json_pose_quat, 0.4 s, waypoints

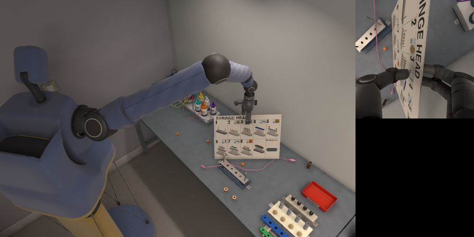R 582 -892 245, 0 -1 -100, 99 16 0, 22, tips 0 -23 159, 15 22 160, -15 22 160. Base. Camera -585 -845 1402, 67 24 -70, 23 -97 -10
{"arm": {"position": [0.582, -0.892, 0.245], "rotation": [0.001, 0.647, 0.762, -0.003], "gripper": 0.022, "thumb": [0.000, -0.023, 0.159], "index": [0.015, 0.022, 0.160], "middle": [-0.015, 0.022, 0.160]}, "base": [0.000, 0.000, 0.000]}

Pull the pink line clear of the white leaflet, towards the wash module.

{"arm": {"position": [0.595, -0.894, 0.301], "thumb": [0.000, -0.022, 0.159]}}
